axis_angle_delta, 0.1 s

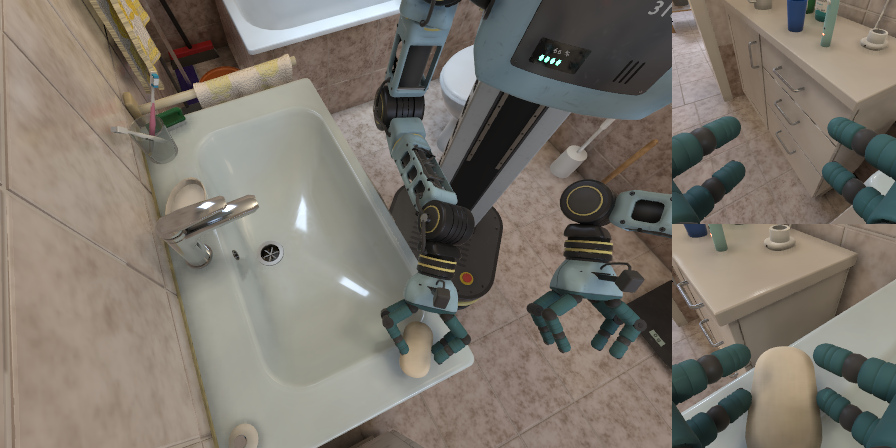R 550 -83 61, 89 12 -45, 13 -99 0, 39, tips 19 -29 115, 19 26 114, -19 31 115, -19 -31 115. L 464 135 113, 88 23 -41, 25 -97 1, 57, tips 19 37 119, 19 -37 119, -19 -37 119, -19 37 119. Camera 651 -191 651, -42 -15 -89, -35 94 1

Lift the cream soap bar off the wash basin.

right position: -0.8 3.8 -2.0; rotation: -0.01 0.01 1.00 8.0; gripper: 3.9; thumb: 0.0 0.0 0.0; index: 0.0 0.0 0.0; middle: 0.0 -0.5 -0.1; ring: 0.0 0.6 -0.2
left position: 0.0 0.0 0.0; gripper: 5.7; thumb: 0.0 0.0 0.0; index: 0.0 0.0 0.1; middle: 0.0 0.0 0.1; ring: 0.0 0.0 0.1
